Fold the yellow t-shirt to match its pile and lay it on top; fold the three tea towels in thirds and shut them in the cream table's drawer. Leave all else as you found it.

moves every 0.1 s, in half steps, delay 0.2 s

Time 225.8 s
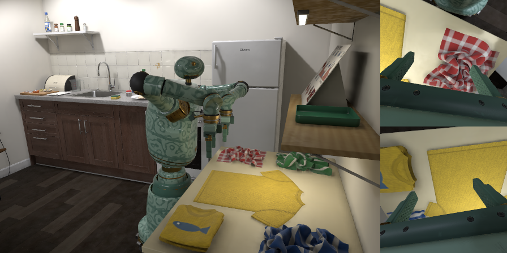C516 R520605519501600499521501598110e450533528 L546622618500600500521500598110e579562682

hold
R512498512500500496500 L517488512498500492500
R532494529497500488500 L546468526496500478500
R544492541497500484500 L565456537494500470500
R546490544497500484500 L569452540493500468500
R548490543498500483500 L570452539494500465500e500466555
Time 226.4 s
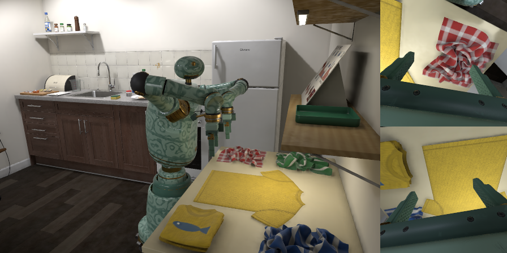C516 R526604524508600498521501598110e451534527 L554617622513599497521500598110e579556689

R550492542497500481500 L570452539494500465500e498470555
R550492542497500481500 L570450539494500465500e496472555
R548490543497500484500 L569452540495500467500
R548490543497500484500 L569450540495500467500
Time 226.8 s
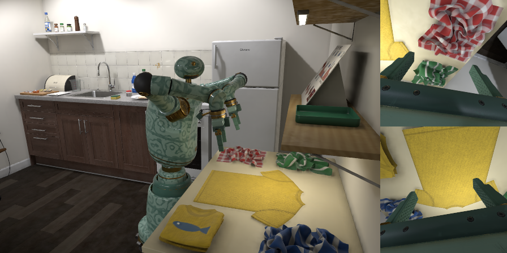C516 R536603533520598495521501598110e455534525 L570607630537592492521500598110e579549701

R548490543497500481500 L569450540493500468500
R548490543497498481500 L569450540492500466500
R548490543497498481500e537494493 L569448540494498465500
R550490542497500481500e541488498 L567448541494498465500
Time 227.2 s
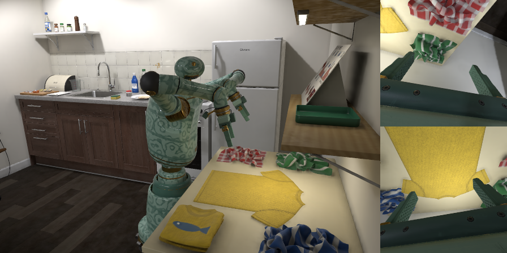C516 R547601542532595493521501598110e462532524 L585596638558580487521500598110e577546714

R547490542497500481500e543480506 L566448539494500465500
R550490542496500482500e546474513 L567448541494500465500
R550490542497500484500e548472517 L567450541493500468500
R536492532498500487500e536478514 L551460531494500474500
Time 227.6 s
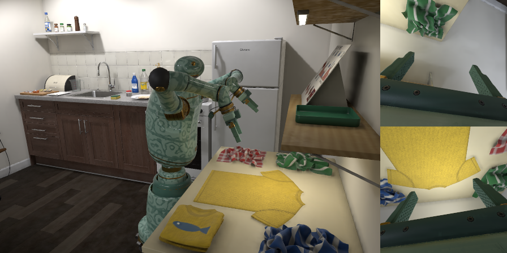C516 R558598551544589490521501598110e472528525 L599585646576563484521500598110e576548726

R516494514 L521480516
R501498502 L501494502
hold
hold
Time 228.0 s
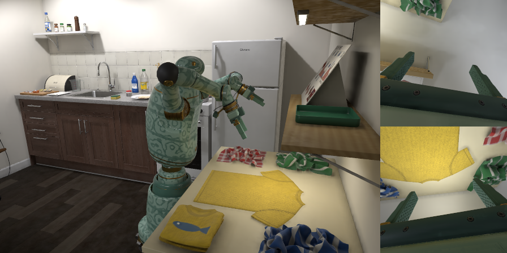C516 R562598555548587489521500598110e477525527 L606580651583553482521500598110e575552732

hold
hold
R498498501
R498498501
hold
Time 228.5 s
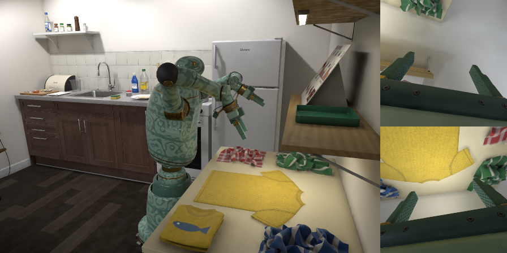C516 R562598555549587490521500598110e477525527 L606580650583553482521500598110e575551731

hold
B500499499
B500493492
B500483481
B500471467
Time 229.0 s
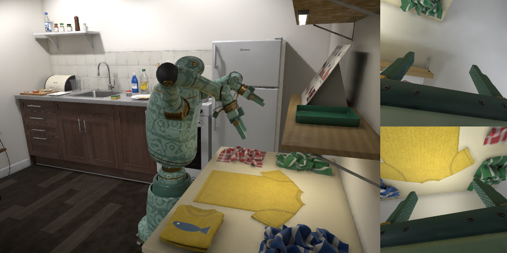C516 R561597554548587489522500598110e476525526 L606580649583553481522501598110e575551729

L496498493502500499500 B499461455
L497498495 B498454447
B498449442
B498446439
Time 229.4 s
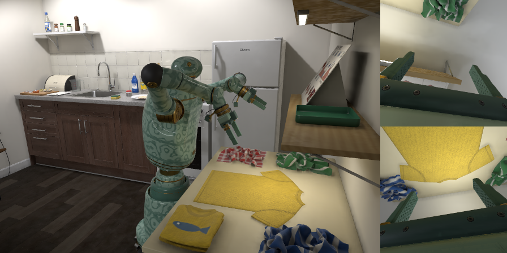C516 R545598527547587483533500594110e456525511 L600580616580553472534500594110e580552701

B498446438
B498448441
B498455448
B498462457
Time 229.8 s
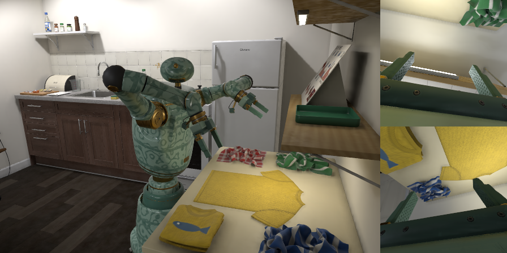C516 R515598494543587476550500587110e425525493 L586580571574553458550500587110e581551658

B499472468
B500484481
hold
hold
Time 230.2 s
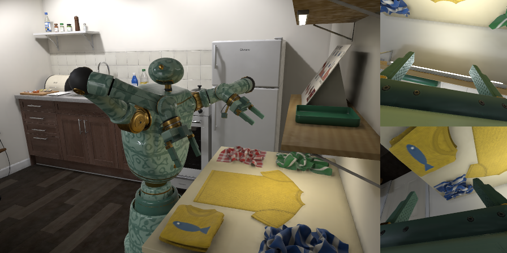C516 R495598477541587471558500581110e406525486 L573580548569553451558499582110e578551635

hold
hold
hold
hold
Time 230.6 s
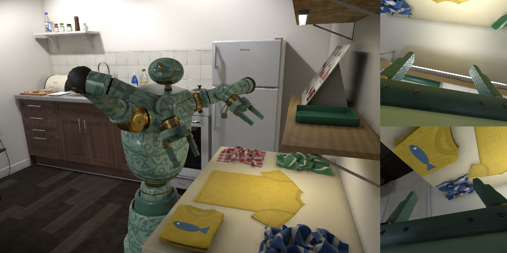C516 R496597478540587471558500581110e406525486 L574580548569553451558500581110e578551635

hold
L515522522503490510493
L531546541506482522485
L538558550508478525500
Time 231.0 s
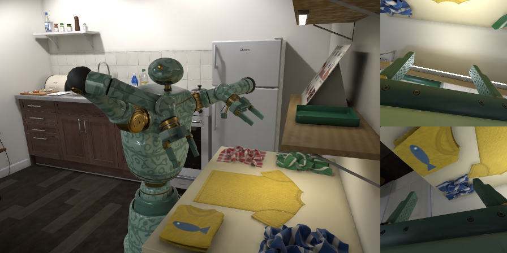C516 R496597478540587471558500581110e406525486 L575582550569555453556501583108e578552636

L538560550508476525493
L534558546508476525500
L532558542509476527493
L533558540509476527500
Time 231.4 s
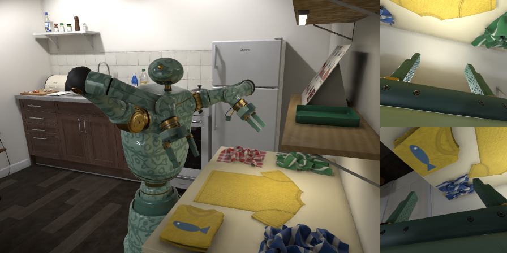C516 R496597478540587471558500581110e406525486 L583594560564570468541505591088e579557643

L532558538508476525493
L529558537508478525500
L529556532508478525492
L527558529508478525500
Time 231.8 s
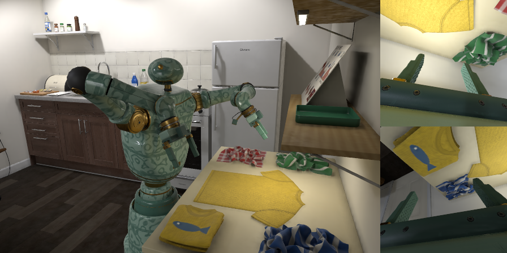C516 R496597478540587471558500581110e406525486 L590607567553583483524505597074e580562647

L526558525507478523493
L525560523508478525500
L523560520508478525494
L520558514503480525500
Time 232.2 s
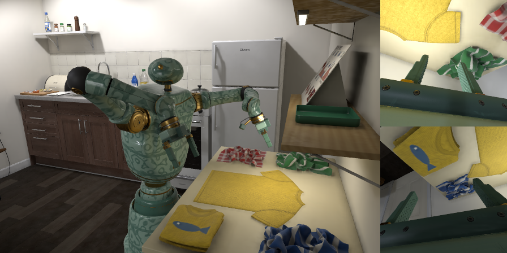C516 R496597478540587471558500581110e406525486 L596620573538592496506502600059e581567648

L520560513498480528495
L520560510497482530500
L520560508497482530494
L518560505496482529500
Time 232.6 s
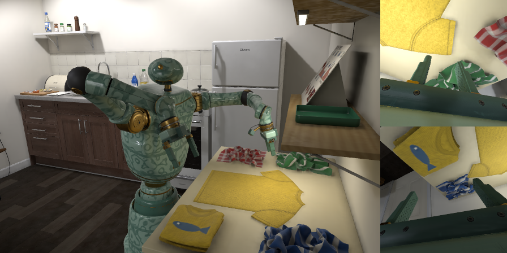C516 R496597478540587471558500581110e406525486 L601633575519598501492501600048e581573647

L517554503497484526500
L510534502497490517500
L503510501
hold
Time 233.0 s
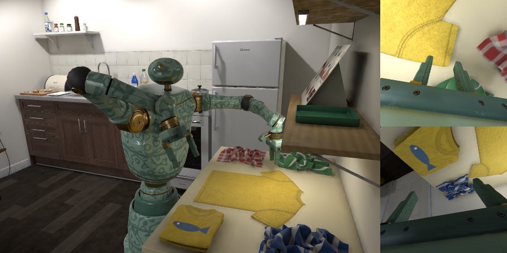C516 R496598478540587471558500581110e406525486 L604644576500600500481500598042e581579644

hold
L500500500
hold
hold
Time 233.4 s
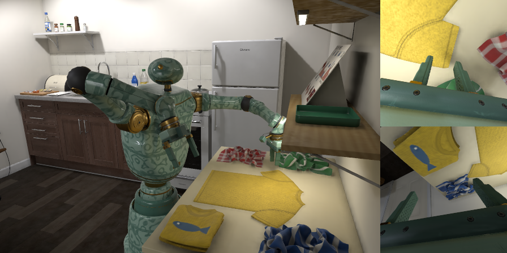C516 R496597478540587471558500581110e406525486 L604644576500600500481500598042e581579644

R496498497502502499500
R496498491503506496500
R492500484506510495500e482520491
R489502478510514493500e475532485
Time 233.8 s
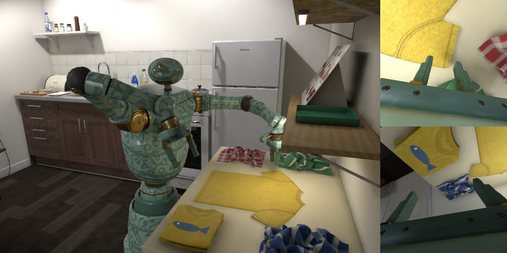C516 R496597477541587471560499580110e405526486 L604644576500600500481500598042e581579644

R488504475513518491500e470540484
R486506471514520488500e467548483
R483512470519522489500e464558482
R483520470522524489500e467568478
